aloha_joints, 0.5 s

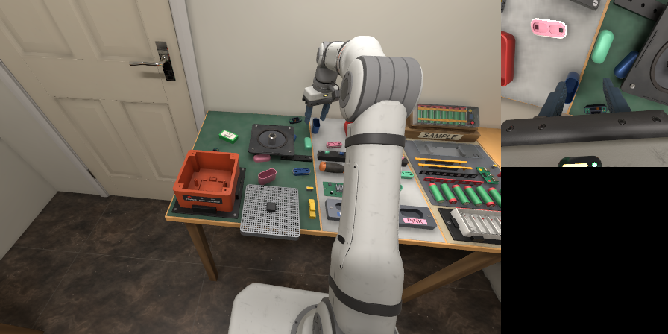R joints -2 41 68 0 70 -24, 714 22 84, 0 -1 -100, -44 90 -1, 53. Torso joints 352. Base. Head 8 48. Camera 2 161 579, 66 9 -74, 14 -99 0
[-0.035, 0.720, 1.191, -0.005, 1.226, -0.419, 0.48, 0.352, 0.000, 0.000, 0.000, 0.140, 0.837]

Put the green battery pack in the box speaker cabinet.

[-0.221, 0.701, 1.224, 0.001, 1.212, -0.490, 0.48, 0.352, 0.000, 0.000, -0.001, 0.140, 0.838]
